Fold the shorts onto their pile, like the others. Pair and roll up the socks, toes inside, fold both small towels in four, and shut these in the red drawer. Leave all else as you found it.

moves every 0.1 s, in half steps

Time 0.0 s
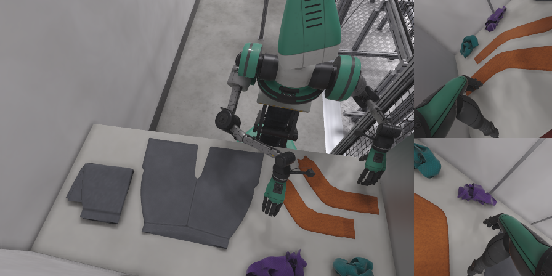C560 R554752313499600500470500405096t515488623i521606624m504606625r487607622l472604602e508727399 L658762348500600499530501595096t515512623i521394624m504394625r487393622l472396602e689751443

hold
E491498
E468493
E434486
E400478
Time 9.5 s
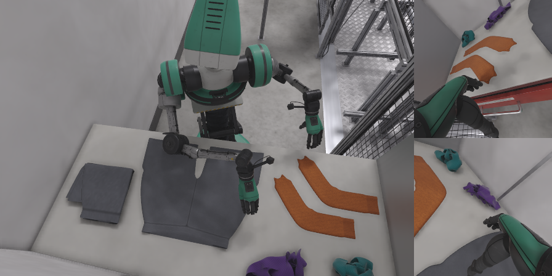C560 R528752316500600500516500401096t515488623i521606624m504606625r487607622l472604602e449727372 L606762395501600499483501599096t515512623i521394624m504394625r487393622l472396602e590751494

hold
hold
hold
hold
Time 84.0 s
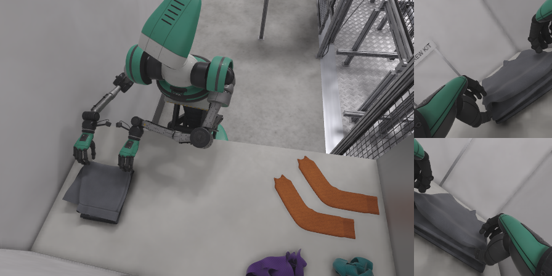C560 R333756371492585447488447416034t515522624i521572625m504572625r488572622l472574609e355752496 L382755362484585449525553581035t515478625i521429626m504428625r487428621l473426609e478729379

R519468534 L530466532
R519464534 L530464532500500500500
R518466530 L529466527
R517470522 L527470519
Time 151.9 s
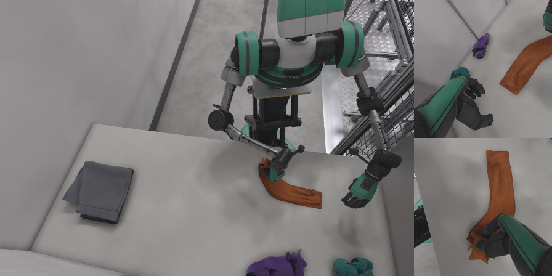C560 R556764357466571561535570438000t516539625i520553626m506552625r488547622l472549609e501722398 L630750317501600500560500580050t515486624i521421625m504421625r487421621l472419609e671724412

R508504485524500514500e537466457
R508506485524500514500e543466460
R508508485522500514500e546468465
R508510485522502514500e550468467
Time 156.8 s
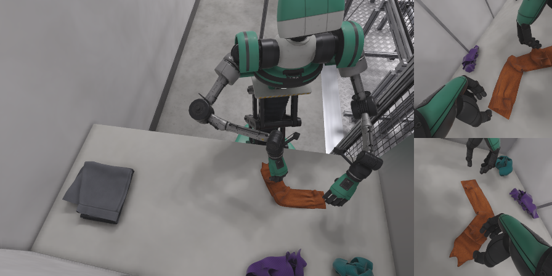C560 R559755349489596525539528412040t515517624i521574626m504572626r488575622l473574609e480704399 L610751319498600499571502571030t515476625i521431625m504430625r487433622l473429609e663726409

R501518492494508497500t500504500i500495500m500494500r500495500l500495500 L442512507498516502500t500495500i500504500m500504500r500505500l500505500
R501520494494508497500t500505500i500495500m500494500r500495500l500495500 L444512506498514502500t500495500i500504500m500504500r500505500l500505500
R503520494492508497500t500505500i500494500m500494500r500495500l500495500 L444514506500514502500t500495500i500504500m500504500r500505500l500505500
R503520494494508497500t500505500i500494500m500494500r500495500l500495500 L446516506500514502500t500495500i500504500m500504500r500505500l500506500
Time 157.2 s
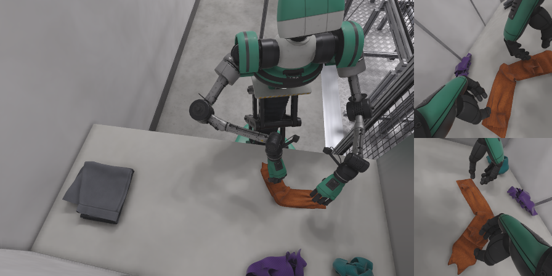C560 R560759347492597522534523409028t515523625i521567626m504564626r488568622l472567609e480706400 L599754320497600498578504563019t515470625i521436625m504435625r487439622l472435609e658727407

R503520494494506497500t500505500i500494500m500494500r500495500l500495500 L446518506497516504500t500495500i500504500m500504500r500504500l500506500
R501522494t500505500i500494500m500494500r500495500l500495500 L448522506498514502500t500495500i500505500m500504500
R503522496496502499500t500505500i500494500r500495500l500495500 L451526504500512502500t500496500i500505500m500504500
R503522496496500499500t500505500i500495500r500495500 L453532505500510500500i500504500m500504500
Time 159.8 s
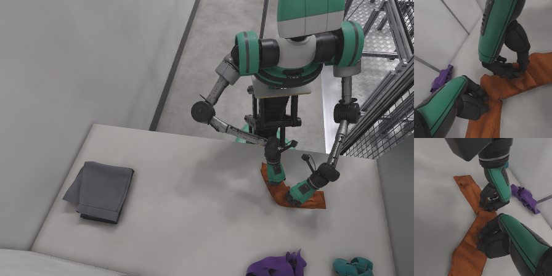C560 R561769345495598517532518407004t515537625i521556625m504556625r488557622l472559609e481710402 L578771322495600497587505548003t515462624i521444626m504444625r487443622l472441609e645729405

hold
R500500500 L500506500i501499499
R500502500 Lm500499500
Li500499500
R500502500
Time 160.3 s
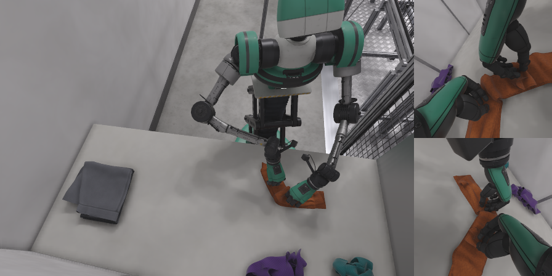C560 R561769346495598517532518407004t515537625i521556625m504556625r488557622l472559609e481710402 L578771322495600497587505548004t515463624i522444625m504444625r487443622l472441609e644729405

R500502500 Lt501499500i499498501r500502500l500502500
Lt501494498i499501499m500501500r500505500l500505500
R500502500 Lt501490497i499503499m501502500
R497502506 Lt501490497i500504499
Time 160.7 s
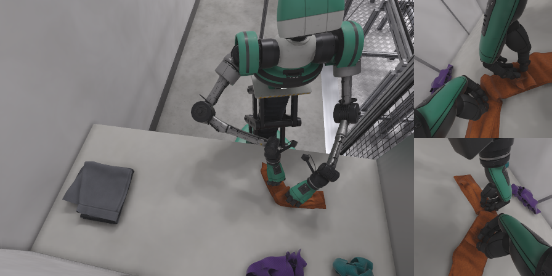C560 R561770346495598517532518407004t515537625i521556625m504556625r488557622l472559609e481710402 L578771322495600497587505548000t515458623i521444624m504445625r487447622l472445609e644729405

R494502513 Li500503499m500502499
R493502519
R493502519 L502506502t500499500i500501500r500501500
R493502519 Lt500501501i500501500m500499501
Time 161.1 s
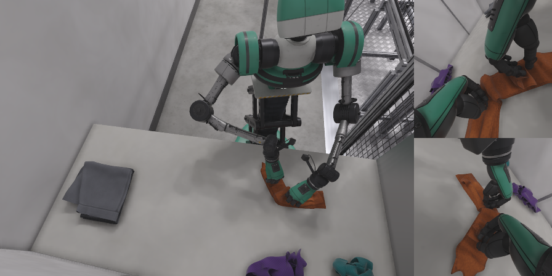C560 R560770349495598517532517407004t515537625i521556625m504556625r488557622l472559609e479710404 L578771322495600497587506548000t515455622i521445624m504446624r487448622l472446609e644729405

R491502519 Lt500502501i500500501
R493502519 Lt500503501l500501500
R491502519 Lr500501500
R493502519
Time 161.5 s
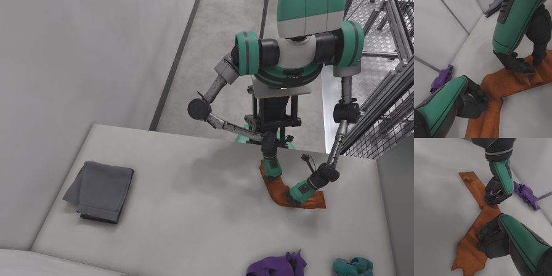C560 R558770353495598517532517407004t515537625i521556625m504556625r488557622l472559609e477710406 L578771322495600497587506548000t515457623i521445625m504446624r487449622l472447609e644729405

R493502517 Lt501502501i500499500l500501500
R493502517500500500500
R493502519 L502508500t500502501
R493502519
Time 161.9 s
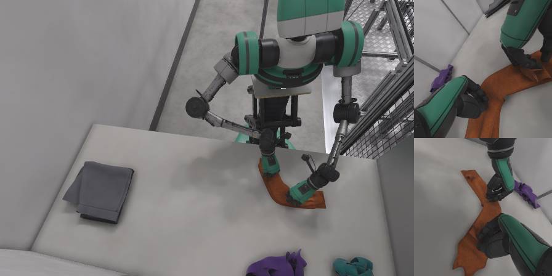C560 R557771357495599516532517407004t515537625i521556625m504556625r488557622l472559609e474709408 L578771322495600497587506548000t515457623i521445625m504446624r487449622l472448609e644729405

R493502519 Lt500503501
R493502517 L502506500
R493502517
R491502517
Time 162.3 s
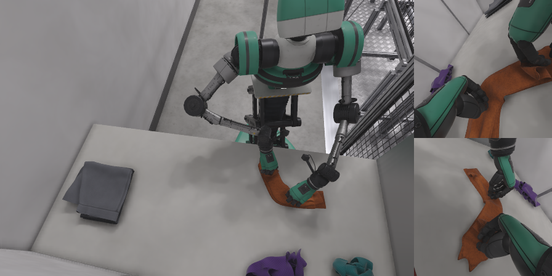C560 R555771361495598516532517407004t515537625i521556625m504556625r488557622l472559609e472709411 L578771322495600497587506548000t515457623i521445625m504446624r487449622l472448609e644729405

R493500519
R493502519
R493502517
R493502517
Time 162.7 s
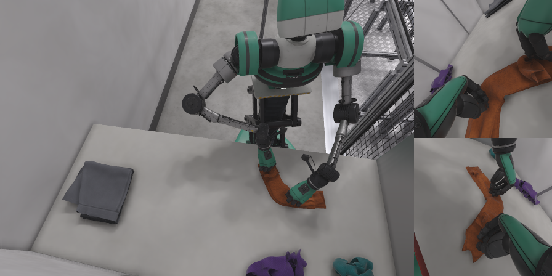C560 R554771365495599516532517407004t515537625i521556625m504556625r488557622l472559609e470708413 L578771322495600497587506548000t515457623i521445625m504446624r487449622l472448609e644729405

R493502517
R493502519
R493502519
R493502519
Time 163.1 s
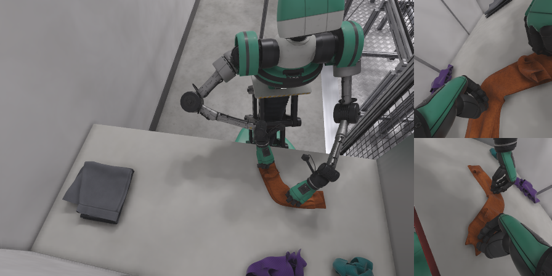C560 R552772369495599516532517407004t515537625i521556625m504556625r488557622l472559609e468707415 L578771322495600497587506548000t515457623i521445625m504446624r487449622l472448609e644729405

R491502517
R493502517
R493502517
R496502512
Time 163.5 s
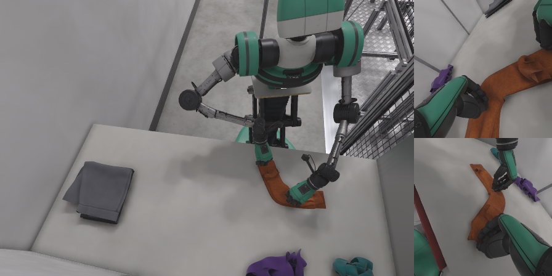C560 R551772372495599516532517407004t515537625i521556625m504556625r488557622l472559609e466706418 L578771322495600497587506548000t515457623i521445625m504446624r487449622l472448609e644729405

hold
hold
hold
R500498498
R501490494502500500500t500494500i500506500m500506500r500506500l500506500
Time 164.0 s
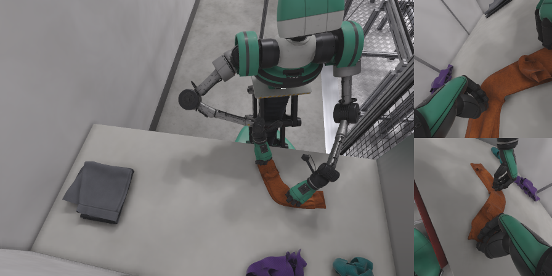C560 R551772373495598516532517407004t515537625i521556625m504556625r488557622l472559609e466706418 L578771322495600497587506548000t515457623i521445625m504446624r487449622l472448609e644729405

R502478486504502501500t500489500i500512500m500512500r500511500l500508500
R506468477508504503500t500488499i500512500m500512500r500512500l500509500
R509462467510504504500l501508500
R513470455510502504500t500496500
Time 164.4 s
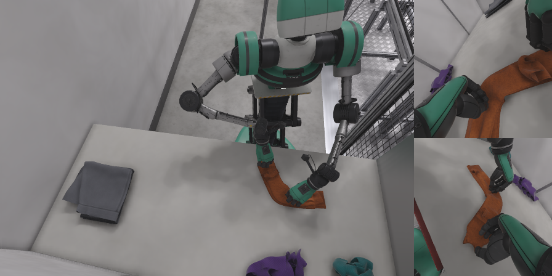C560 R552766369494598521530522407028t515526624i521568625m504568625r488569622l472569609e468706414 L578771322495600497587506548000t515457623i521445625m504446624r487449622l472448609e644729405

R516482448508502503500l500503500
R519490444506500503500
R521494445506500501500
R519496444504502501500
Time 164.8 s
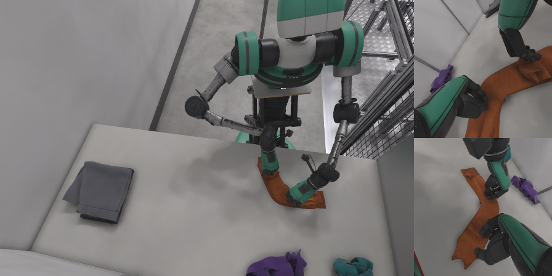C560 R555764359492596526529527408030t514524624i521569625m504569625r488570622l472572609e475708406 L578771322495600497587506548000t515457623i521445625m504446624r487449622l472448609e644729405

R519496444504502501500
R519500446504500503500
R518506448504500503500
R514520464
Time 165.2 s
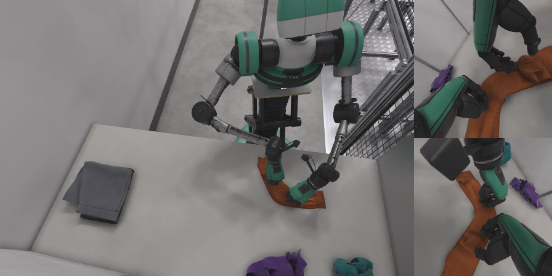C560 R559764347491595530528531409030t514524624i521569625m504569625r488570622l472572609e483709399 L578771322495600497587506548000t515457623i521445625m504446624r487449622l472448609e644729405

R507530479
R501532492e506504499
R501524496
R498512498
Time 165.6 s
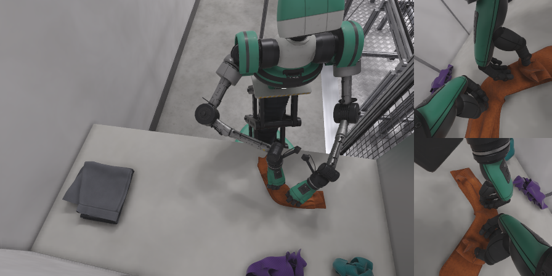C560 R560769344491595530527531409030t514524624i521569625m504569625r488570622l472572609e486710398 L578771322495600497587506548000t515457623i521445625m504446624r487449622l472448609e644729405

hold
R500500500
hold
hold
R499500504
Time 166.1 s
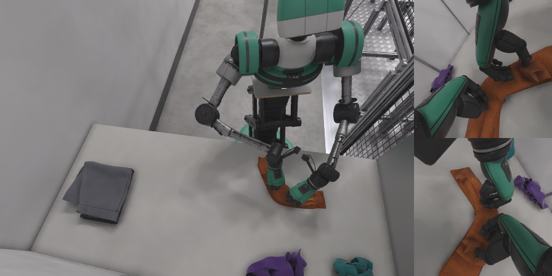C560 R560770344491595530528531409030t514524624i521569625m504569625r488570622l472572609e486711398 L578771322495600497587506548000t515457623i521445625m504446624r487449622l472448609e644729405

R497500508
R496500514
R495500517
R495500519
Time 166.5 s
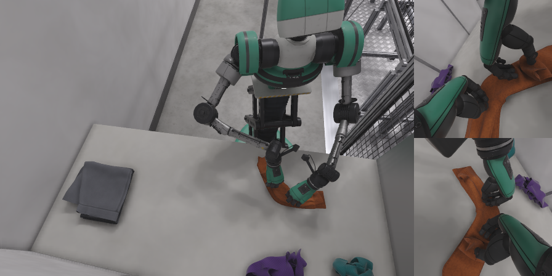C560 R559770347491595529528531409030t514524624i521569625m504569625r488570622l472572609e484711400 L578771322495600497587506548000t515457623i521445625m504446624r487449622l472448609e644729405

R493500519
R493500519
R495500519
R495500521
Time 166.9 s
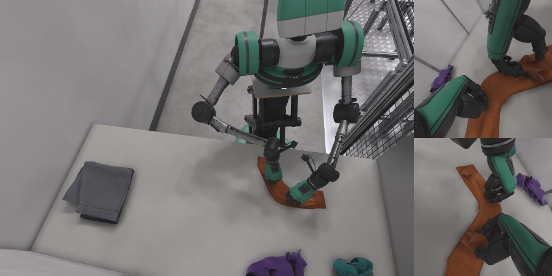C560 R558770351491595529528531409030t514524624i521569625m504570625r488570622l472572609e481711402 L578771322495600497587506548000t515457623i521445625m504446624r487449622l472448609e644729405

R493502519
R495502519
R495500519
R495500519
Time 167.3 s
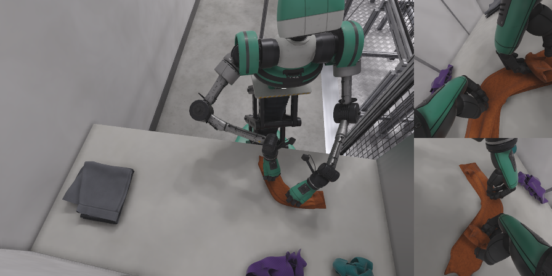C560 R556770356491595529528531409030t514524624i521569625m504569625r488570622l472572609e479710404 L578771322495600497587506548000t515457623i521445625m504446624r487449622l472448609e644729405

R493500519
R495500519
R495500519
R495500519
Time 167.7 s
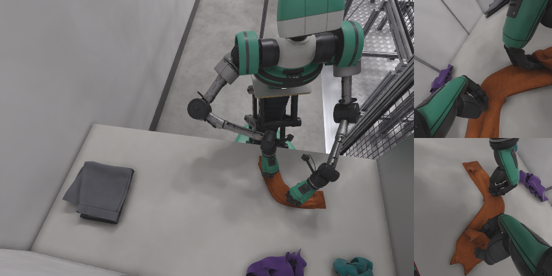C560 R555770360491595529528531409030t514524624i521569625m504569625r488570622l472572609e477710406 L578771322495600497587506548000t515457623i521445625m504446624r487449622l472448609e644729405

R493500519500502500500
R493500519
R495500519
R495500519
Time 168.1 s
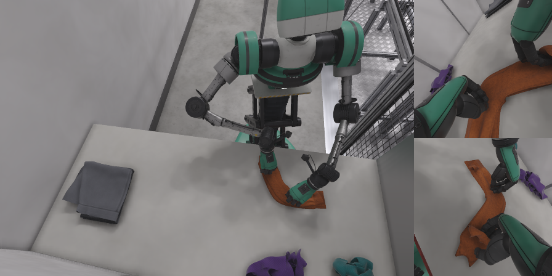C560 R554770364492595529527530409030t514524624i521569625m504569625r488570622l472572609e475710408 L578771322495600497587506548000t515457623i521445625m504446624r487449622l472448609e644729405

R495500519
R493500519
R495500519
R495500519
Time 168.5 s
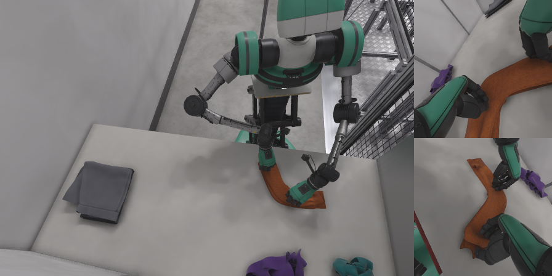C560 R553770368491595529527530409030t514524624i521569625m504569625r488570622l472572609e473709411 L578771322495600497587506548000t515457623i521445625m504446624r487449622l472448609e644729405

R493502519
R493500519
R495500519
R495500519
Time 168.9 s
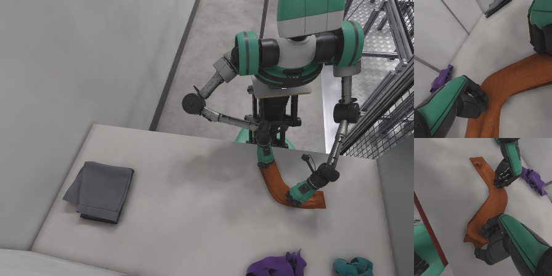C560 R552770372491595529527530409030t514524624i521569625m504569625r488570622l472572609e471708413 L578771322495600497587506548000t515457623i521445625m504446624r487449622l472448609e644729405

R495502519
R495500517
R496500516
R496500512
